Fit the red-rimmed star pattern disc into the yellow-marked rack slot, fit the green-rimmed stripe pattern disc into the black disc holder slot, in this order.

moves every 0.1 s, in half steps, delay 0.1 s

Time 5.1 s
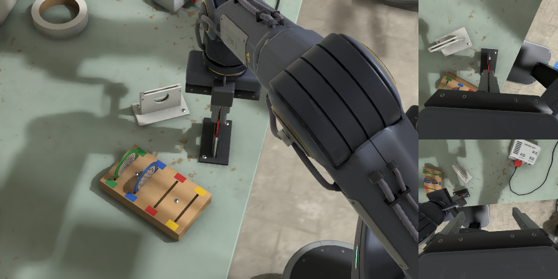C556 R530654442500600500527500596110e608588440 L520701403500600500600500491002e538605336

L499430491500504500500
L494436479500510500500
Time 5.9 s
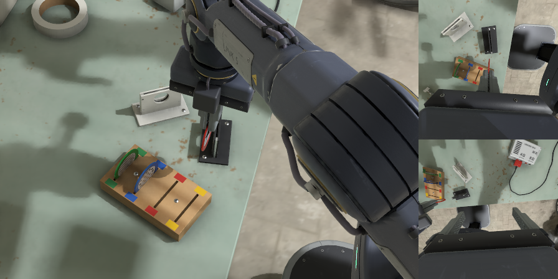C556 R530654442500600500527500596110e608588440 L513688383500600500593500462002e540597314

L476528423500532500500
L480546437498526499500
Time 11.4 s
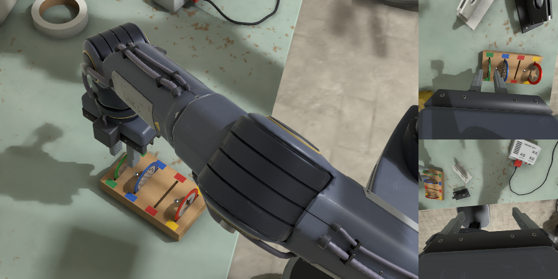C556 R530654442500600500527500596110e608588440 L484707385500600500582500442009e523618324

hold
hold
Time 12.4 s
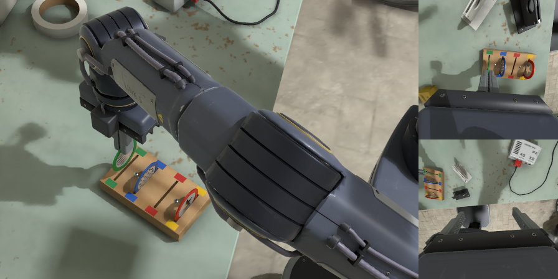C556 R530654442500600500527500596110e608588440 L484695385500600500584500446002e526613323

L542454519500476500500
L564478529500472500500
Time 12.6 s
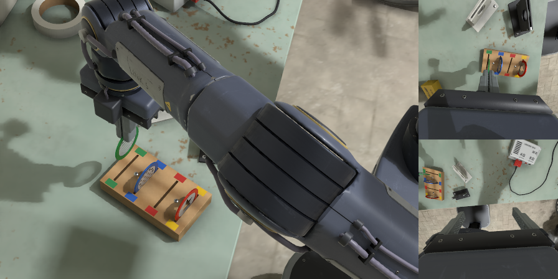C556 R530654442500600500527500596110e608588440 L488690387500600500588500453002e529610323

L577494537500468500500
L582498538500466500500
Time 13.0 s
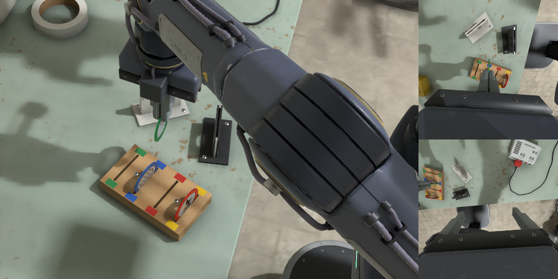C556 R530654442500600500527500596110e608588440 L502689394499600500596500472002e535604328

L584498539500472500500
L573502533500480500500
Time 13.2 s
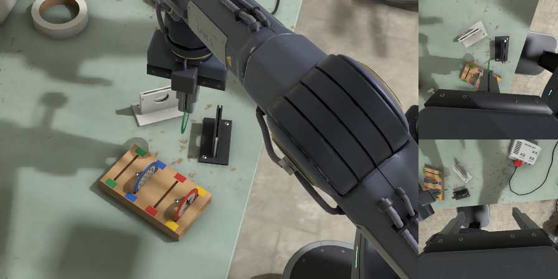C556 R530654442500600500527500596110e608588440 L511689399499600500599501484002e539602331

L552514522
L526522510501496498500
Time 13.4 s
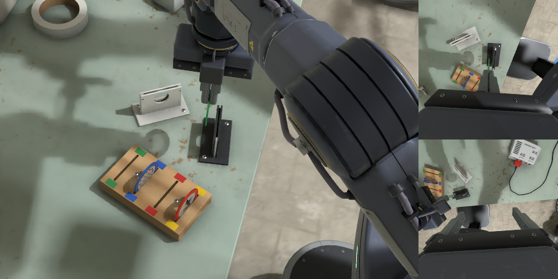C556 R530654442500600500527500596110e608588440 L518690402499600499599501490002e541602333

L510516503
hold
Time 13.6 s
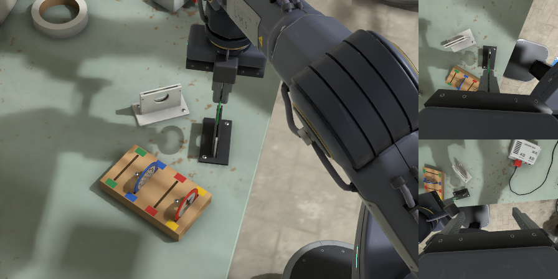C556 R530654442500600500527500596110e608588440 L520692403500600499600500491002e540602334

hold
L501504496
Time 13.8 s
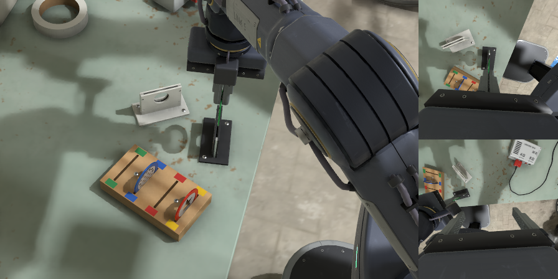C556 R530654442500600500527500596110e608588440 L520692403500600500600500491002e540602334

L501510496
L501514498
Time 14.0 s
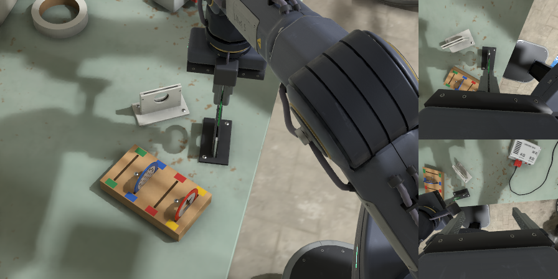C556 R530654442500600500527500596110e608588440 L520694403500600500600500491002e540602334

L503514499
L503512499
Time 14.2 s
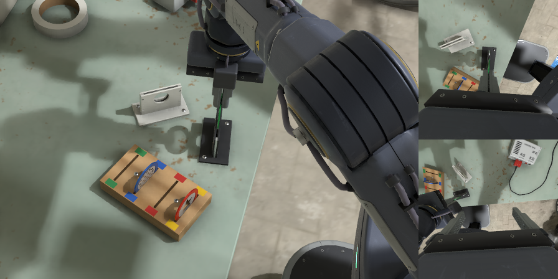C556 R530654442500600500527500596110e608588440 L520696403500600500600500491002e540603335

L501510498
hold
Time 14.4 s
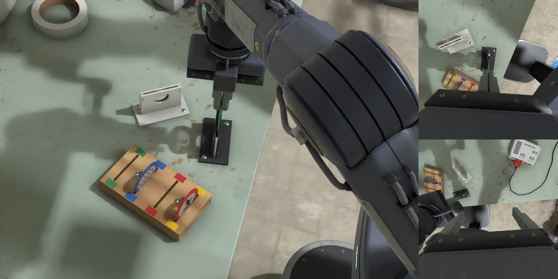C556 R530654442500600500527500596110e608588440 L520696403500600500600500491002e539603335

hold
hold
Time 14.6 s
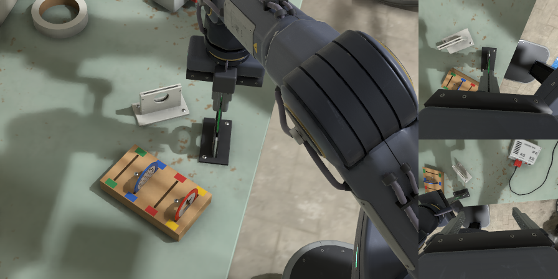C556 R530654442500600500527500596110e608588440 L520697403500600500600500491002e539604335

L503510499
L503522499e489512501
L501530498
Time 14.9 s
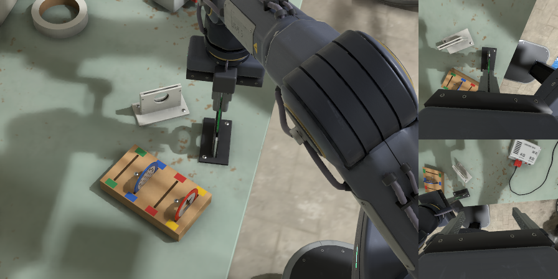C556 R530654442500600500527500596110e608588440 L520698403500600500600500491002e539605336

L501530498
R501498498 L501528496
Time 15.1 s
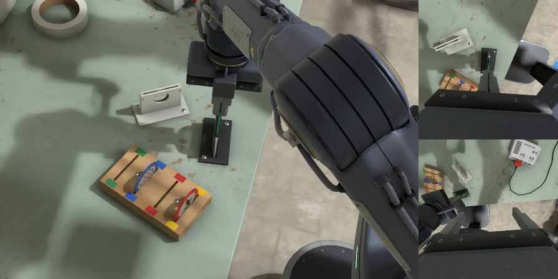C556 R530654442500600500527500596110e608588440 L520702403500600500600500491002e537606337

L501522496502500501500
L501518498
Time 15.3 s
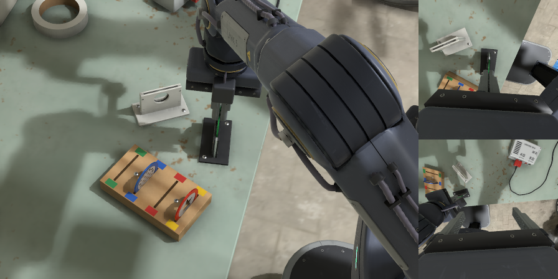C556 R530654442500600500527500596110e608588440 L520705403500600500600500491002e537607337

L500512500
L501506498
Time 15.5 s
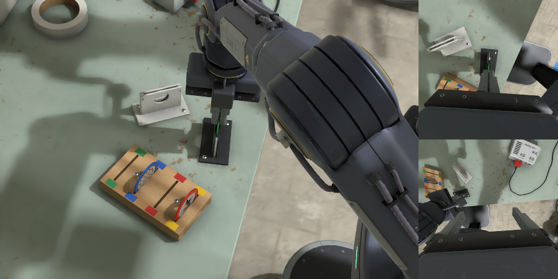C556 R530654442500600500527500596110e608588440 L520706403500600500600500491002e537607337

hold
hold
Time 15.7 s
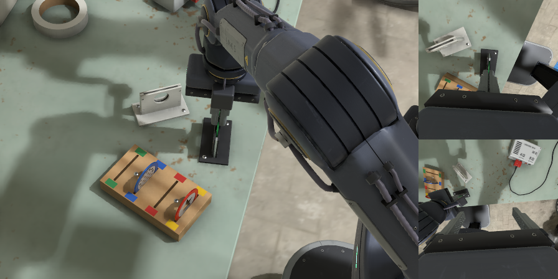C556 R530654442500600500527500596110e608588440 L520706403500600500600500491002e537607337

L501504498500500500523
hold
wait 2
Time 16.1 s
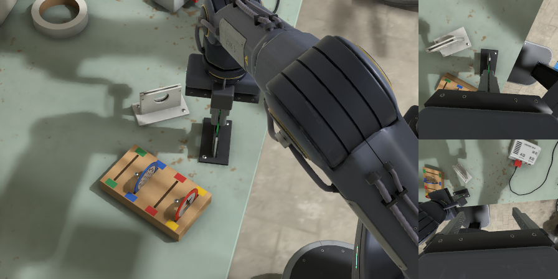C556 R530654442500600500527500596110e608588440 L520707403500600500600500491007e536608338

hold
hold
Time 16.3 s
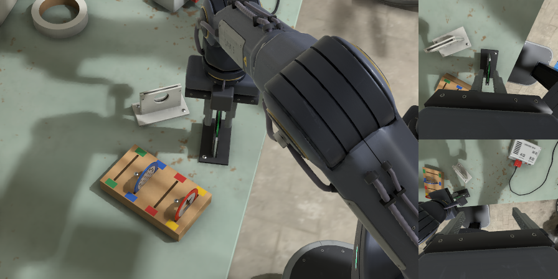C556 R530654442500600500527500596110e608588440 L520707403500600500600500491025e536608338

L503490499
L503476499
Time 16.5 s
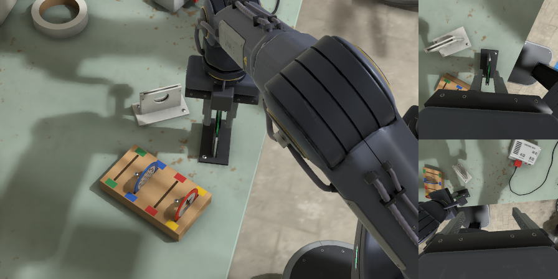C556 R530654442500600500527500596110e608588440 L520707403500600500600500491025e537608338

L501458498
L501440498
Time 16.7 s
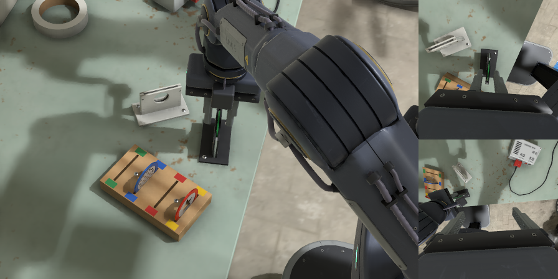C556 R530654442500600500527500596110e608588440 L520704403500600500600500491025e537606336

L501426498
L503416499
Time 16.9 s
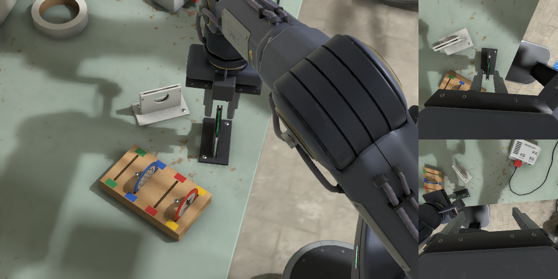C556 R530654442500600500527500596110e608588440 L520695403500600500600500491025e539603334

L501420498
L503438497
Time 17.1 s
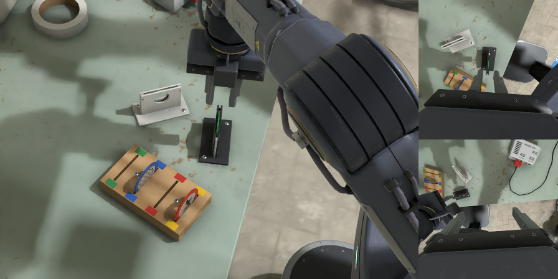C556 R530654442500600500527500596110e608588440 L520686403500600500600500491025e541601332

L503464497
hold
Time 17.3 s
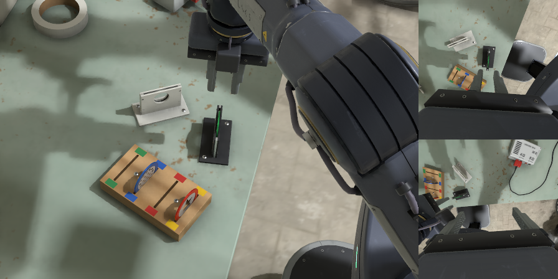C556 R530654442500600500527500596110e608588440 L520683403500600500600500491025e542600331

L501496498
hold
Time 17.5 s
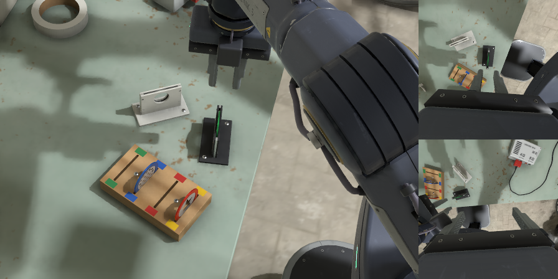C556 R530654442500600500527500596110e608588440 L520682403500600500600500491025e542600331

hold
hold
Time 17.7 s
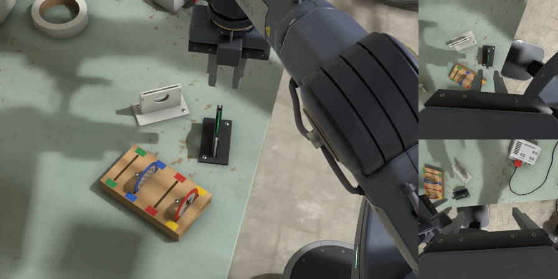C556 R530654442500600500527500596110e608588440 L520682403500600500600500491025e542600331

hold
hold
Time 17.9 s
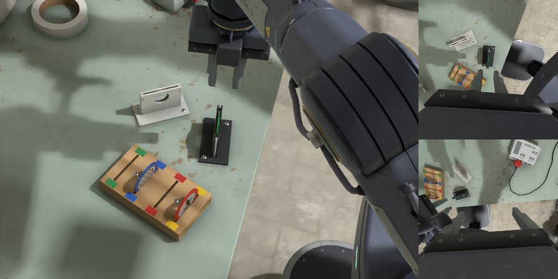C556 R530654442500600500527500596110e608588440 L520682403500600500600500491025e542600331

hold
hold
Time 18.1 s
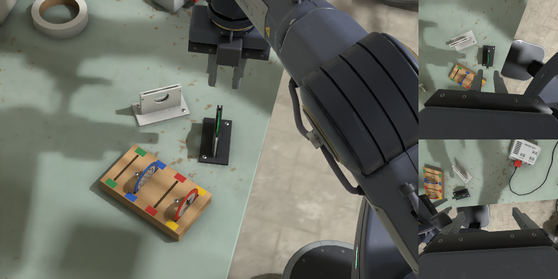C556 R530654442500600500527500596110e608588440 L520682403500600500600500491025e542600331

hold
hold
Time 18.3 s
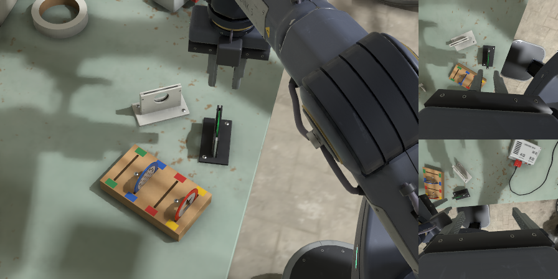C556 R530654442500600500527500596110e608588440 L520682403500600500600500491025e542600331

done
